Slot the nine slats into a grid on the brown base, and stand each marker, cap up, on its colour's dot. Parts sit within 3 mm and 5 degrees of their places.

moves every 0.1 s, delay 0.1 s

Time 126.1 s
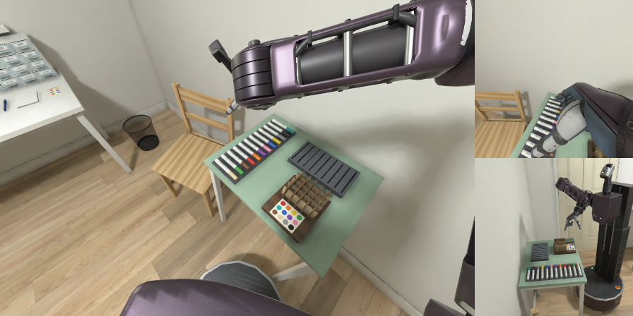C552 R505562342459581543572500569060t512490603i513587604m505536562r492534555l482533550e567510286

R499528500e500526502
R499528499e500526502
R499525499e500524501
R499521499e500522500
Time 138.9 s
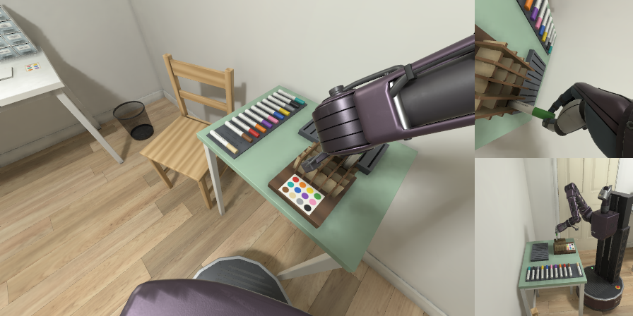C552 R566565311579561496504502600004t515527605i515550605m505538553r491536547l482535543e566487260

R499509500
R499506500t501512496i501489496
R499503500t500504499i500496499
Rt500499500i500501500
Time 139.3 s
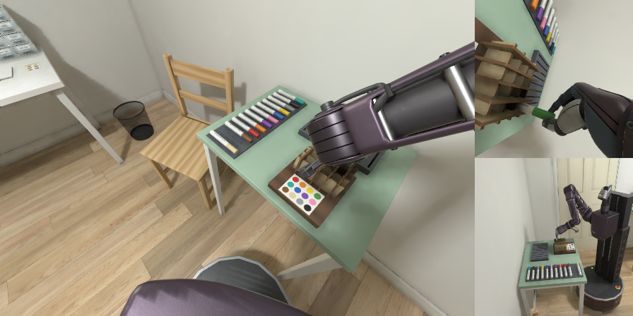C552 R566568311579561496504502600004t515527605i514550606m505538553r491536547l482535543e566489263

Rt500497500i500503500
Rt501496500i500504500
hold
Rt500498500m500499503r500500501l500499502
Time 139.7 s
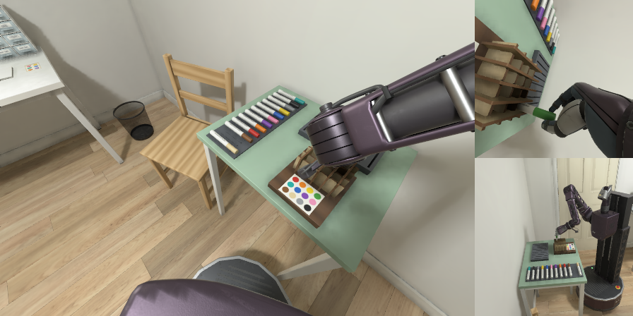C552 R566569311579561496504502600010t515524605i514554606m505538553r491536547l482535543e566489263

Rt499499500i499501500m500499506r500497503l501498503
Rt498500500m500499506r500498505l500498504
Rm500500503r500499503
Rm500500502r500500502
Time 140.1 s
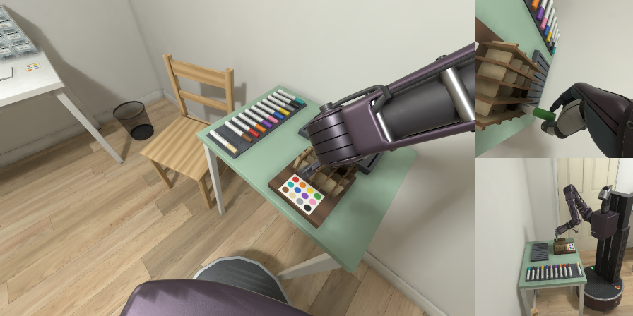C552 R566569311579561496504502600011t514522605i513556606m505536558r491534551l482533546e566489263

Rm500500502r500500502l501500501
Rl501500501
Rm500500502r500500502l501500501
R496493501m500500502r500500502l500500501
R492482503501501502500l500500501
R486480512504504508500l500500502
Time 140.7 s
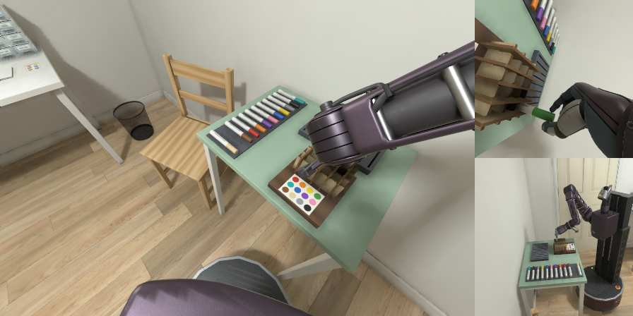C552 R566567312579561496504502600011t513522605i513556606m505536562r491534555l482533549e566489263

R483490524508508518500e504502499
R481501536511511525500
R481507541513512529500
R481510542514513530500
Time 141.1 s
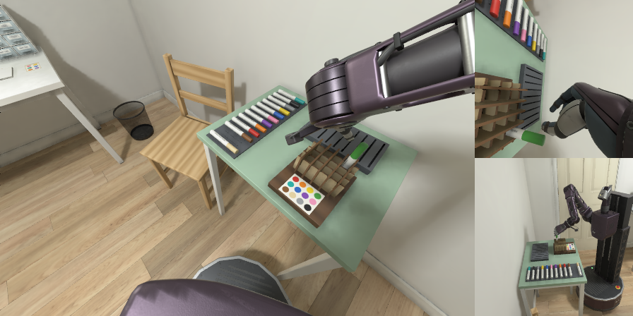C552 R558565323558581496517493598011t513523605i513556606m505536562r491534555l482533550e568490263

R481512541515513530500
R481514541515513529500
R480516541515513530500e519531524
R481518541515513530500e519535525
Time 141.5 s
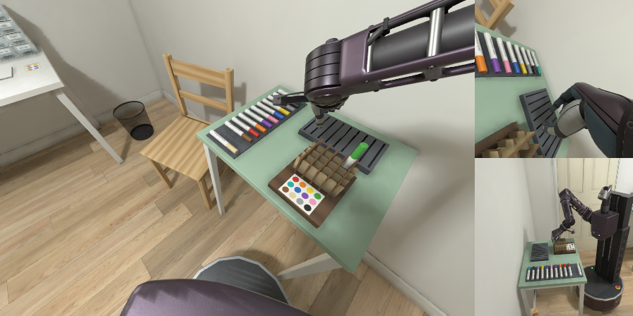C552 R551569337528596504536486592011t513523605i513556606m505536562r491534555l482533550e572496270

R482521540515513530500e516536524
R482523540515513530500e511535523
R480525539515513530500e508537523
R480527539515513530500e506540523
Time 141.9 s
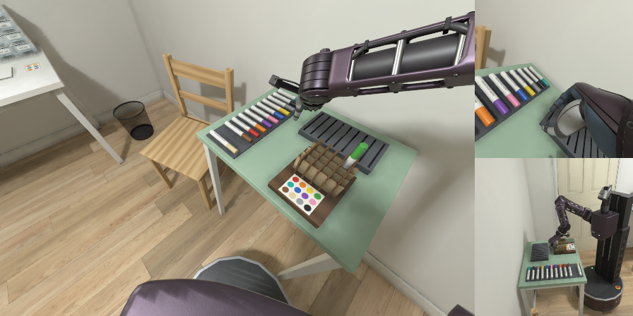C552 R543577352492598520556488582011t513523605i513556606m505536562r491534555l482533550e577509279

R480529538515513530500e504544523
R483530533513511525500e503543520
R488531523509508518500e502542517
R492526512506504510500e503534511
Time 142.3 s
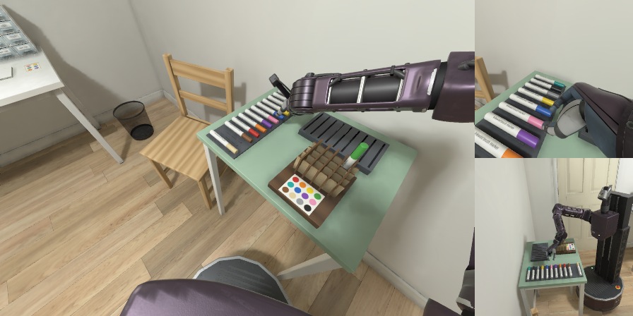C552 R536588367464585538571498571011t513523605i513556606m505536562r491534555l482533550e579524287

R496515504
hold
hold
R498500499
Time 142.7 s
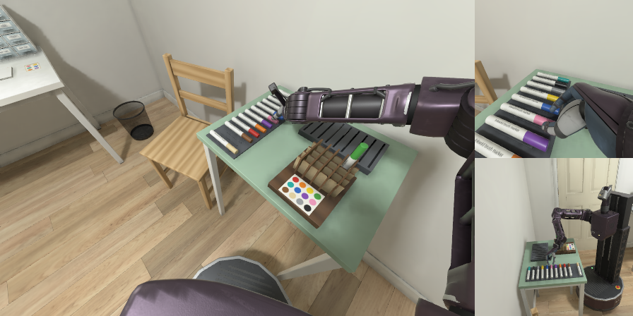C552 R534593369460581542572500569011t513523605i513556606m505536562r491534555l482533550e580533290

hold
hold
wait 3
R498505500
R498511500
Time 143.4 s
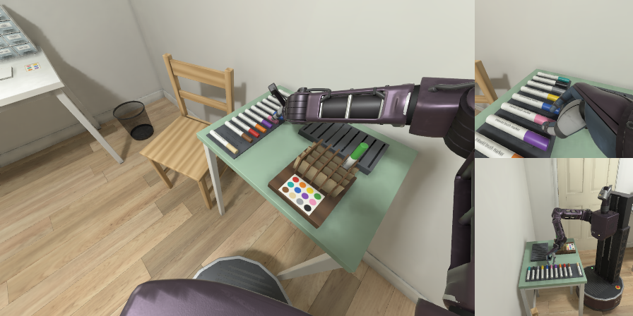C552 R534593369460581542572500569011t513523605i513556606m505536562r491534555l482533550e580533290

R498515500
R499513499
R499508499e503512501
Re502506500
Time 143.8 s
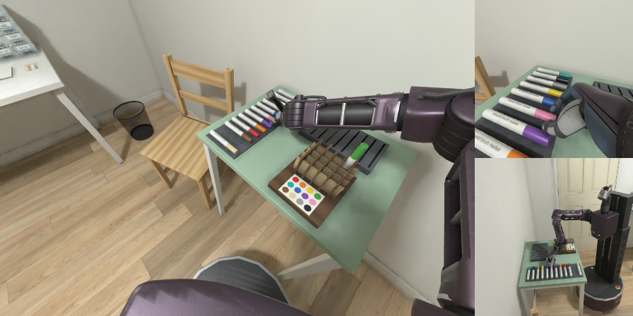C552 R534598369460581542572500569011t513523605i513556606m505536562r491534555l482533550e579536291

hold
Rt500506500i500494500
hold
Rt499506500i500493500
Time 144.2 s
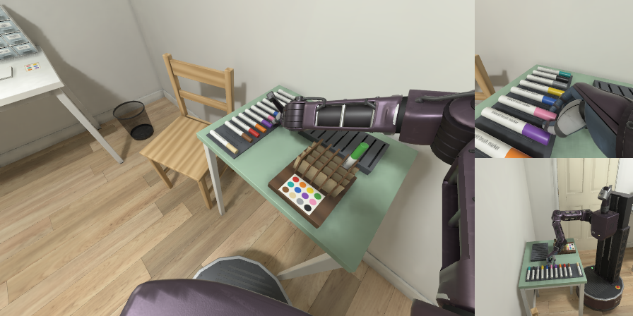C552 R534598369460581542572500569006t513526605i513553606m505536562r491534555l482533550e580537291

Rt500503499i500495499
Rt500508497i501490496m500500499r500500499l500500499
Rt501514495i502485494m500500497r500500497l501500498
Rt502516494i503484494
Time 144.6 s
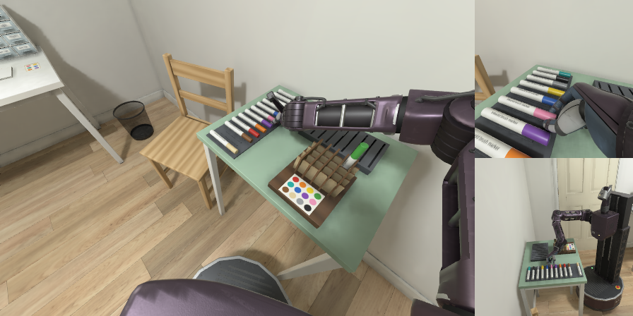C552 R534598369460581542572500569004t513527605i513550606m505536562r491534555l482533550e580537291

Ri503485494m500500497l501500498
Rm500500497r500500498l501500498
Rt501515495r500500498
Rm500500497r500500498l500500498
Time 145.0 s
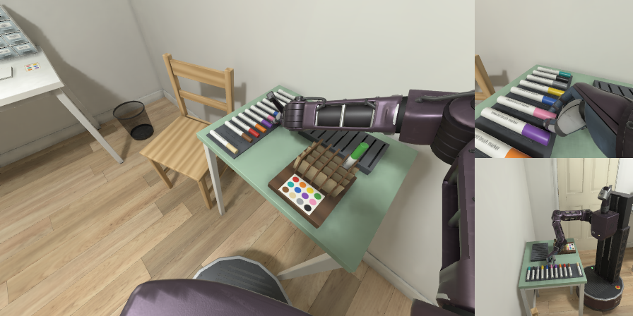C552 R534598369460581542572500569003t513527604i514550606m505536558r492534552l483533547e580537291

hold
R499492499m500500497r500500498l500500498
R500480498500500499500
R503466489497497493500
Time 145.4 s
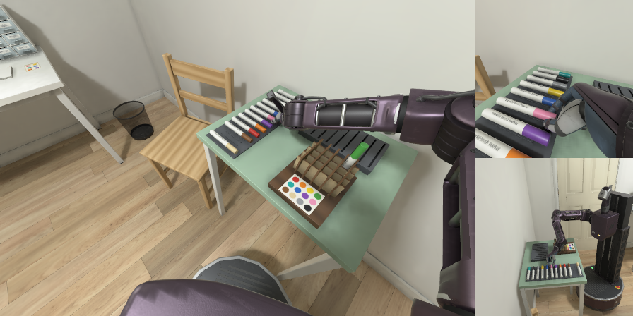C552 R534596369460581542572500569003t513527604i514550605m505536554r492533549l482533545e580536290

R508458476493493484500m500501499r500501499l500501499e502456484
R512453464489490476500e500446478
R515453458487488472500e497444474
R515455455486487470500
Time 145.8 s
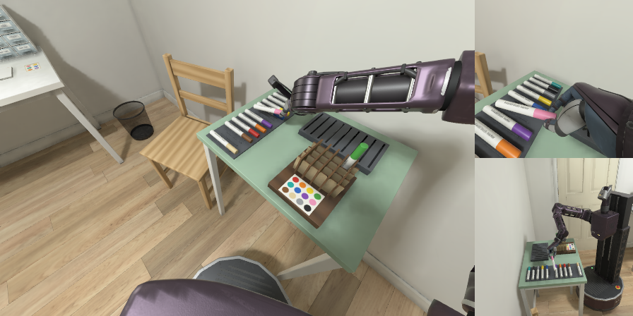C552 R538582359475591532565492576004t513527604i514550605m505537553r492534548l482534544e581524285

R515456455485487469500t502515495r500501499l500501499
R515456455485487469500
R515456455485487468500e486455465
R515458455485487469500e482455462
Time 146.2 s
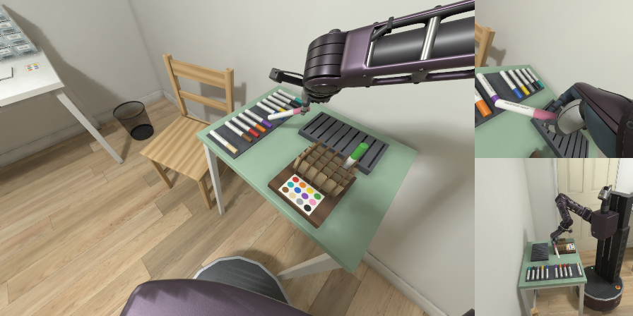C552 R545566342509599514546484587004t513527604i514550605m505537553r492535548l482535543e580506274

R515458454485488469500t503515495r499501499e476455457
R515458454485488469500e477460455
R516458453486488468500e482468455
R516458454485487468500e489476456
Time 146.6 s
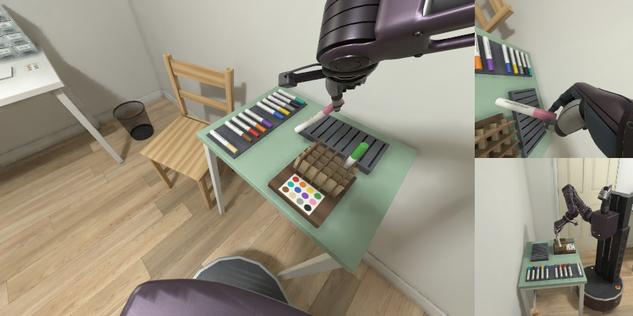C552 R553550325545589501525486596004t513527604i514550605m505537553r491536547l482535543e573490259

R516460454485487469500e488478452
R513479460487489474500e485482461
R509512472491493481500e485490485
R504536485495496489500e488498510
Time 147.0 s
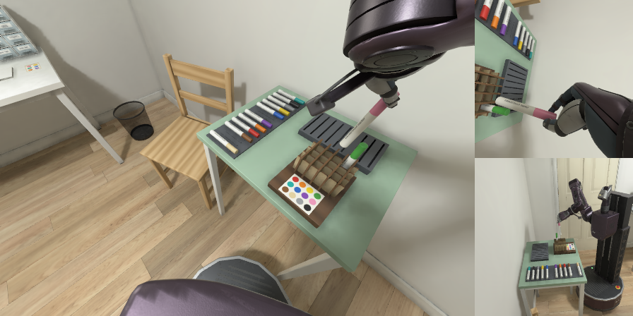C552 R560540309576565498505497600004t513527604i514550605m505537553r491536547l482535543e567481242

R501541496e491503522
R500530499499500499500
R499515500
hold
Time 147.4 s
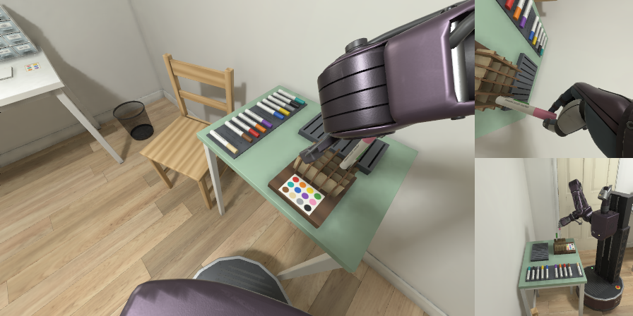C552 R561551307579562498504499600004t514527604i514550605m505537553r491536547l482535543e564481247

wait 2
R499500500
hold
R500500500501500497500
R501500500502500495500
R501503501502500495500
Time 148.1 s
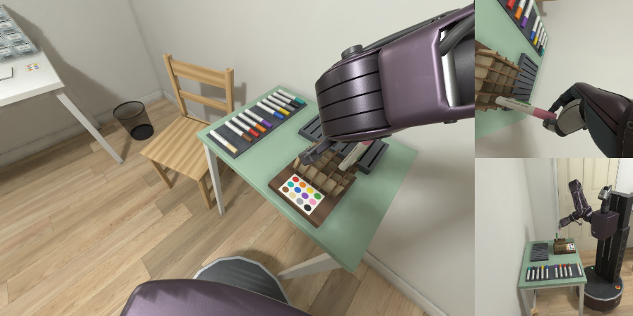C552 R561552307579561498504498600004t514527604i514550605m505537553r491536547l482535543e564481248

R500505500
R499506500
R499506500
R499506500
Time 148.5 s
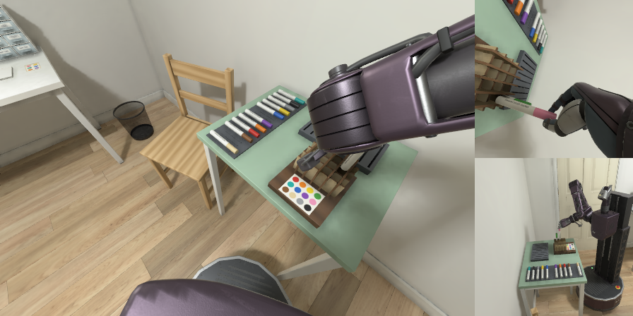C552 R561553307581558499504496600004t514527604i514550605m505537553r491536547l482535543e562482251

R499507500
R499507500
R499506500
R499506500
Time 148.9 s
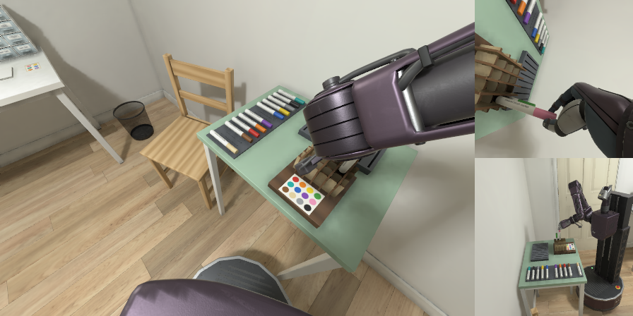C552 R562556307581558499504497600004t514527604i514550605m505537553r491536547l482535543e562482253

R499506500
hold
hold
hold
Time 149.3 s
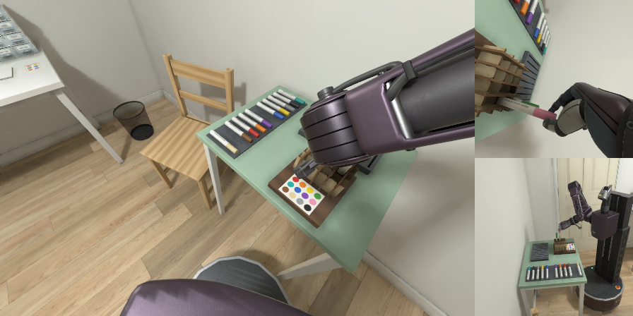C552 R562558307581558499504497600004t514527604i514550605m505537553r491536547l482535543e561483254

R499508500
R499516500
R499521500
R499521501t503515495i501486495
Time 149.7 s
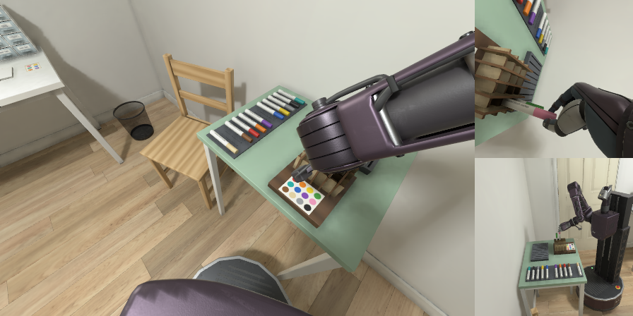C552 R562562307581558499504496600004t514527604i514550605m505537553r491536547l482535543e560485259

R498518500e492507516
R498514500e492505512
R499509500e491502507
R499506500t502512496i502489496e492500504
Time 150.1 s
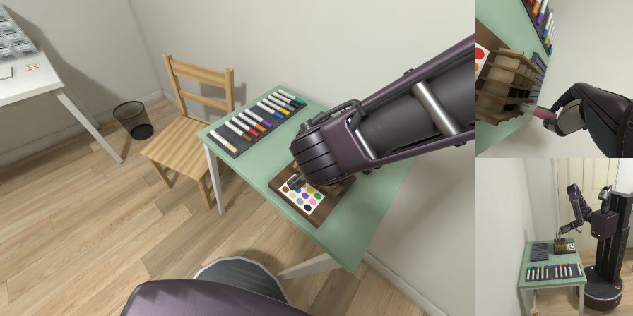C552 R562568307582558499504496600004t514527604i513550606m505537553r491536547l482535543e558487264

Rt501504499i501496499
Rt500499500i500501500
Rt500496500i499503500
Rt500496500i499504500
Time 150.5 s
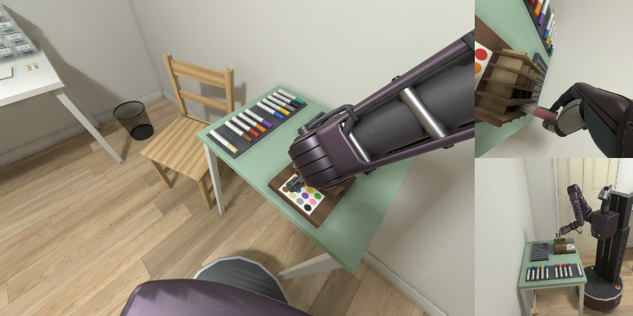C552 R561569307581558499504496600006t514526604i513552606m505537553r491536547l482535543e556486264

hold
Rt500499500m500499502r500500501l500499502
Rm500500504r500498505l501498504
Rt499500500m500500503r500499504l500499503
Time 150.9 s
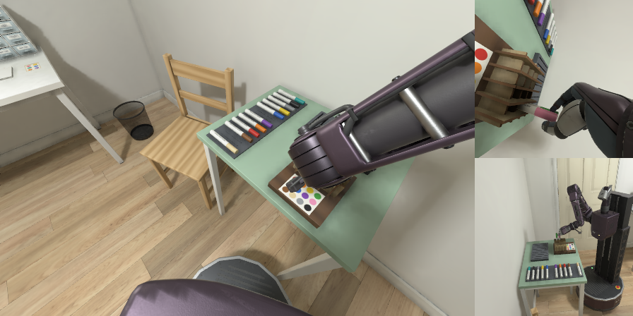C552 R561569307581558499504497600011t514523604i512556606m505537554r491536548l481534544e556486264

Rm500500506
Rr501498503l500500501
Rm500500504r501498503l501500501
Rl501500501
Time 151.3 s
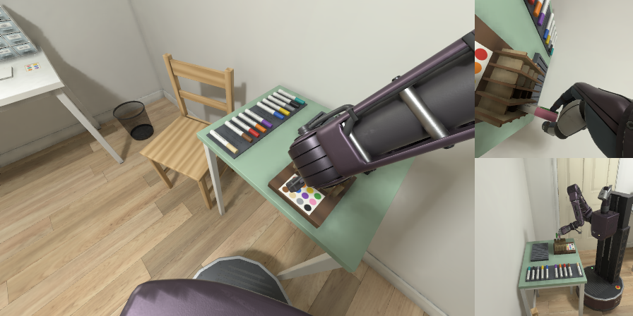C552 R561569307581558499504496600011t513523604i512556606m506536561r492533553l482533547e556486264

Rm500500502l500500501
R497493501r500501501l500500501
R493482504501501502500r499501502l500500503
R491475515504503509500
R490478532508507519500l500500501
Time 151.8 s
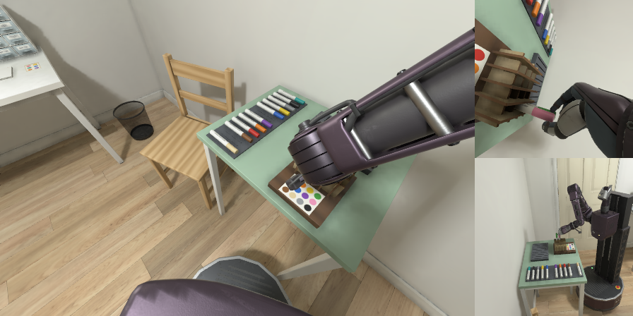C552 R560565308580559499505496600011t513523604i512556606m506536562r492533555l482533549e558484260

R492485546512510526500
R493490554513512530500e524513509
R493493554514512531500e522515513
R492496554515512532500e522520518
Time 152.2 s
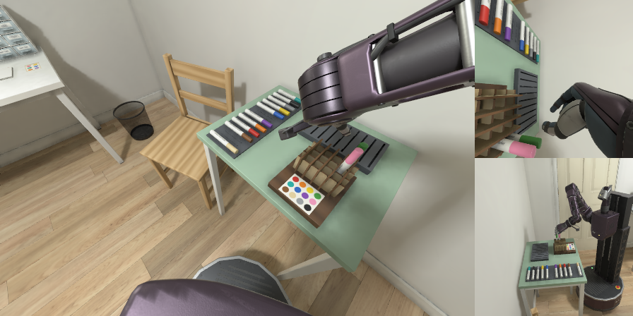C552 R557561322561579499518487598011t513523604i512556606m506536562r491534556l482533550e564487261

R492503553515512532500e528530525
R493511554515512532500e532540530
R494519553514512531500e530546531
R494527553514512531500e522546531
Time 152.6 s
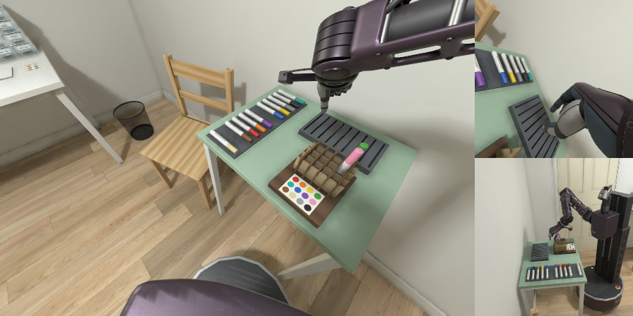C552 R553562345519598510542483589011t513523604i512556606m506536562r491534556l482533550e577501272

R493534552515512531500e514545529
R492539552515512532500e509546529
R492544550515512531500
R492546549514512531500
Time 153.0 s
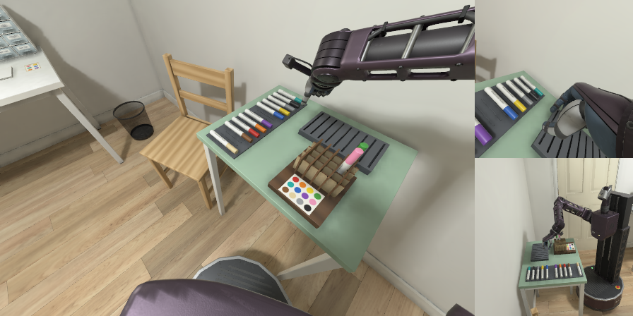C552 R550573363487596524559488580011t513523604i512556606m506536562r491534556l482533550e580514280

R493545540512510525500
R494540528509507518500
R495530514505504509500
R496516505
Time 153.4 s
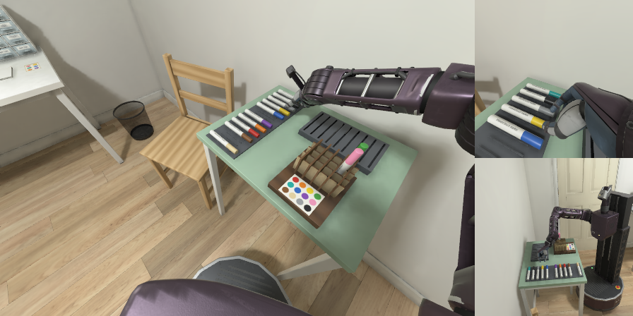C552 R547589379461583540571499570011t513523604i512556606m506536562r491534556l482533550e580532289

R497505501501500501500e498503502
Re499499500
R499500499
hold
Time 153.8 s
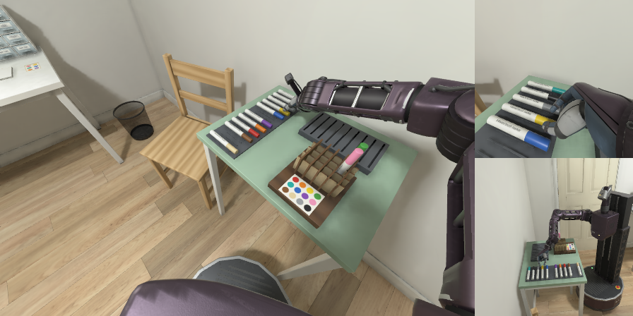C552 R546593380459581542572501569011t513523604i512556606m506536562r491534556l482533550e580536290

R499501499
R499505499
R499511500
R499514500
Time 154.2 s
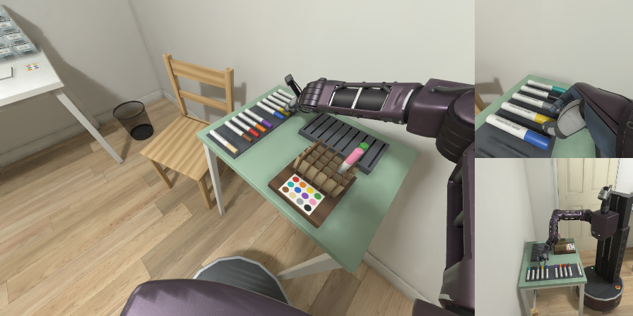C552 R546594380459581542572501569011t513523604i512556606m506536562r491534556l482533550e580536290

R499514500
R499508499501500499500
R499504499
hold
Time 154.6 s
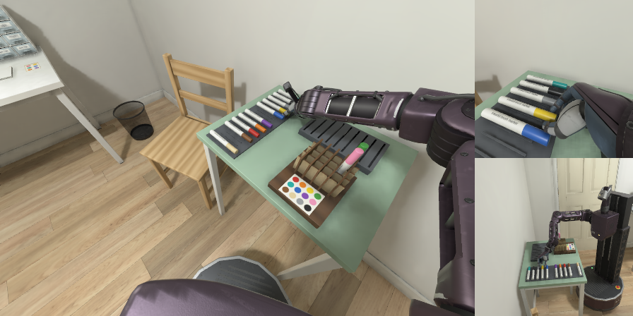C552 R546598380459581543572500569011t513523604i512556606m506536562r491534556l482533550e580540291

Rt500504500i501493499
hold
Rt500504500i501493500
Rt500501500i500499500
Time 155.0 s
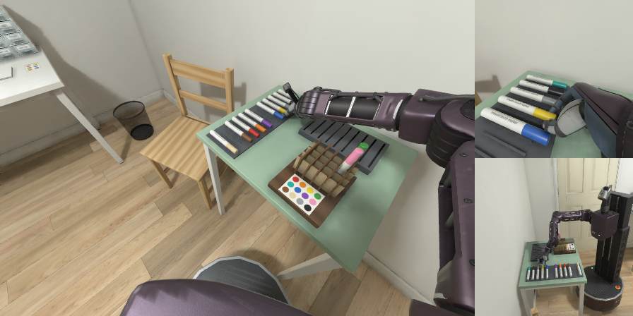C552 R546598380460581543572500569006t513525605i513551606m506536562r491534556l482533550e580540291

Rt500506498i501494498m500500499r500500499
Rt501511496i502489495m500500497r500500497l501500498
Rt501515495i503486494
Rt500510497i501491497m500500497l501500498
